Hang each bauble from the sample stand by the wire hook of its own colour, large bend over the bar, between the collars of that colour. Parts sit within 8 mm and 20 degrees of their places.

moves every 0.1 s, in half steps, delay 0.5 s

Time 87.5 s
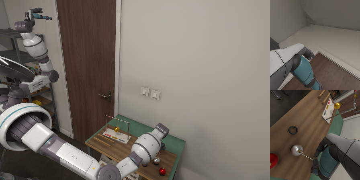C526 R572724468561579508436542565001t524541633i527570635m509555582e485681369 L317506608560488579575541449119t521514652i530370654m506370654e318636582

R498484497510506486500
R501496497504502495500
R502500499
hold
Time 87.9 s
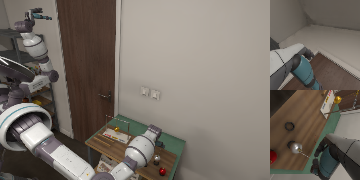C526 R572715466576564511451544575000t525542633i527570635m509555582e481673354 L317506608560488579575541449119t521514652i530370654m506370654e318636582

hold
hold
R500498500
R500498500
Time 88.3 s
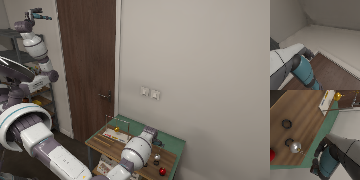C526 R571713466579560512456544578000t525542633i528570636m509555582e480672350 L317506608560488579575541449119t521514652i530370654m506370654e318636582

hold
hold
R480484509504506495500
R458466521509512492500
R433452533512518489500e487516487
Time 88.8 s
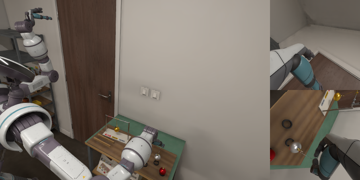C526 R571713466579560512455544578000t525542633i528570636m509555582e480672350 L317506608560488579575541449119t521514652i530370654m506370654e318636582

R419450540515522487500
R409454547518526483500
R405458549519528482500
R402464551519528482500e481590539
R399468551519528482500e480600557
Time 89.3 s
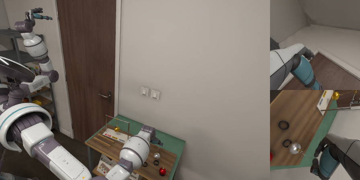C526 R567709468582557510460543581000t525542633i528570636m509555582e479671348 L318506608560488579575541449119t521514652i530370654m506370654e318636582

R398472552519528482500e480602574
R396474553519528482500
R395480551518528481500
R395486551518530481500
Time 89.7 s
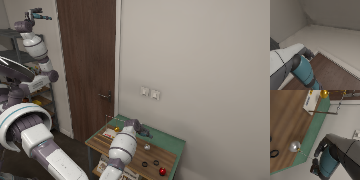C526 R547698478589546500482534592000t525542633i528570636m509555582e474686351 L317506608560488579575541449119t521514652i530370654m506370654e318636582

R393494553517530482500
R394500554518528483500
R401512557515526483500
R416520561512522485500
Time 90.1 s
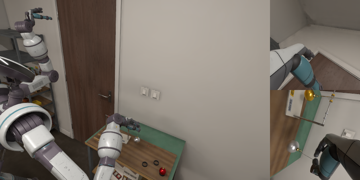C526 R529693486592537489502522597000t525542633i528570636m509555582e471702363 L317506608560488579576541449119t521514652i530370654m506370654e318636582

R448520562508514490500
R480514557
R497508536
hold
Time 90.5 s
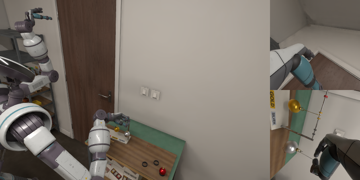C526 R504690497592528473526505596000t525542633i528570636m509555582e460725392 L317506608560488579575541449119t521514652i530370654m506370654e318636582

hold
hold
hold
hold
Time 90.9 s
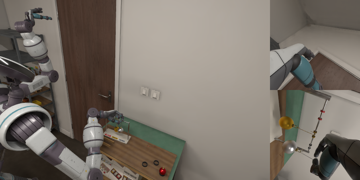C526 R495693508591524466535498594000t525542633i528570636m509555582e455731406 L317506608560488579576541449119t521514652i530370654m506370654e318636582

hold
hold
Rt499502500i500496498
R503502505
